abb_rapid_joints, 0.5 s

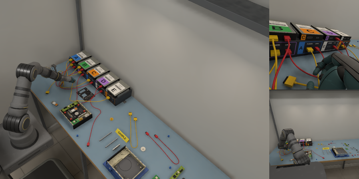R joints -35 41 8 97 102 -48 -18, 532 255 50, 41 26 -87, 59 -80 5, 8, tips 14 24 91, 15 54 92, 5 36 62. Torso joints 564. Base. Camera -40 -820 1203, 55 43 -72, 70 -71 10
MoveAbsJ [-34.7,41.1,8.3,97.1,102.1,-47.6,-17.7], vmax, fine, tool0;
g_MoveTo 8.3;
Set_thumb [14.4,24.3,90.6];
Set_index [14.8,54.2,91.7];
Set_middle [4.9,36.3,62.3];
Set_torso [563.7];
Set_base [0.0,0.0,0.0];

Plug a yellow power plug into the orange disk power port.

MoveAbsJ [-32.2,50.8,8.7,86.5,103.2,-43.3,-30.9], vmax, fine, tool0;
g_MoveTo 8.2;
Set_thumb [14.5,23.6,90.4];
Set_index [14.8,54.3,91.6];
Set_middle [4.9,36.3,62.4];
